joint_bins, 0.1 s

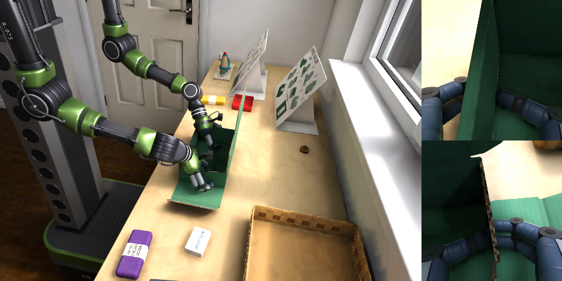R joints -4 -4 79 50 -50 56, 546 -132 11, 59 -3 -81, -2 -100 2, 0, tips 0 -4 125, 12 9 130, -12 9 130. L joints -11 -4 80 40 -45 66, 534 112 6, 58 12 -81, 2 -99 -13, 11, tips 0 13 127, 12 -15 132, -12 -15 129. Torso joints 680. Base. Camera 650 -796 698, -14 79 -60, 98 21 5

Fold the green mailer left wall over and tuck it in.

128 128 128 128 128 128 0 128 128 128 128 128 128 128 128 128 126 127 130 122 128 132 0 128 124 125 128 132 126 128 131 126 128 128 128 128
